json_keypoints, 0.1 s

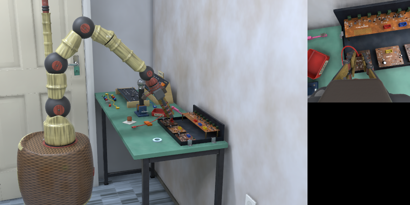R 637 125 66, 48 6 -87, 10 -99 -1, 19. Base. Camera 343 -1860 707, 10 96 -27, 99 -10 0
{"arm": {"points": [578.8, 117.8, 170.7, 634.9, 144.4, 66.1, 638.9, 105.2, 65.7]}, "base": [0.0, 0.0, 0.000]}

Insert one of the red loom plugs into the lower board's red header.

{"arm": {"points": [579.7, 117.6, 166.0, 636.7, 134.7, 61.3, 638.7, 114.6, 61.1]}}
